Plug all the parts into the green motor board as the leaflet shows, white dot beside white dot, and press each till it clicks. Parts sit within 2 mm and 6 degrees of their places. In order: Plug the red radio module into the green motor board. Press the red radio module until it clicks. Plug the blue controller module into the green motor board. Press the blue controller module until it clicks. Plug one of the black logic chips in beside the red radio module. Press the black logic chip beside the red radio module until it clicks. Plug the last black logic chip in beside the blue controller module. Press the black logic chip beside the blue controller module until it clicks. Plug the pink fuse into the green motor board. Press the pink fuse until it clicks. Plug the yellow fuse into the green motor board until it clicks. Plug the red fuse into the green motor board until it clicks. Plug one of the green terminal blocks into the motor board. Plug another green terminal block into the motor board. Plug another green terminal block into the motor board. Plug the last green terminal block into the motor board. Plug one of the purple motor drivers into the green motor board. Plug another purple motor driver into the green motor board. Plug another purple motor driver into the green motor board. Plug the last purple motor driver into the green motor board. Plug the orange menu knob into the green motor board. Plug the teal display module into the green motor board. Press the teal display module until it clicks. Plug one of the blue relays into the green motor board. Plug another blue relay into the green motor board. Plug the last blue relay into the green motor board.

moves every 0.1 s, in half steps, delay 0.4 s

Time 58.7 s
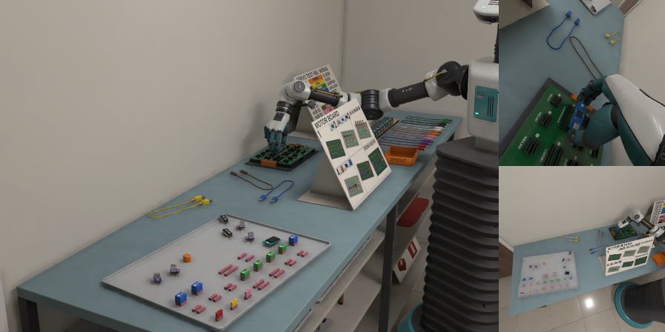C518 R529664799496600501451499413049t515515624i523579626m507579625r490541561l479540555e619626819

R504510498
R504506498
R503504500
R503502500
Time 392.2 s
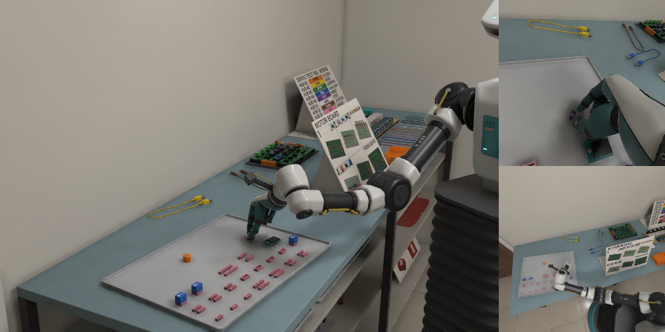C518 R499672630467594493478500598000t515536624i516559625m506544571r490540564l479539558e593645637

R492438515500496497500
R478420534498492493500m500500497r500501497l500501498
R464412554497486489500
R455410573495482487500m500500497l500501498
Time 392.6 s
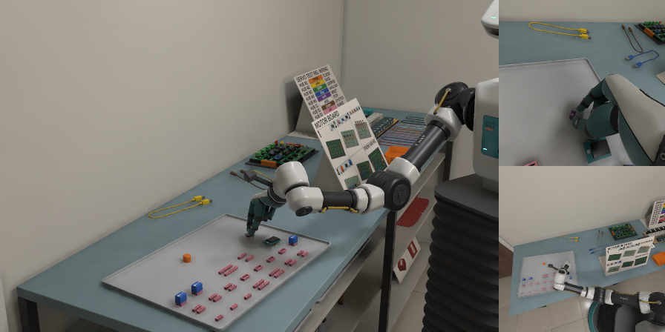C518 R498668630467594493478500598000t515536624i516559625m506544568r490540560l479540554e592644637

R453412584496478486500r499501499
R455416591495476487500
R459418595495476487500
R466422597492476490500m500501499r500501499l500501499
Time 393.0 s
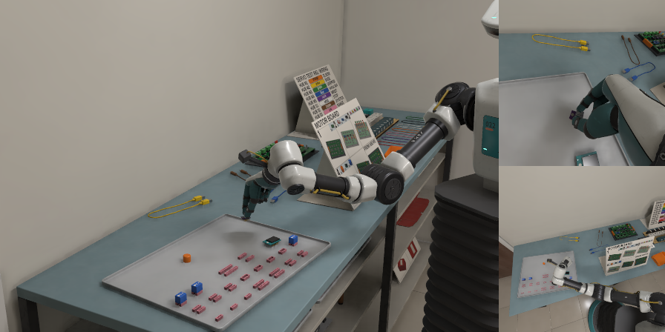C518 R494655637472596490472502596000t515536624i516559625m506544565r491541557l479540552e584637642

R471422598492476490500
R477422600491474492500
R482420603491474495500
R490422604490476496500
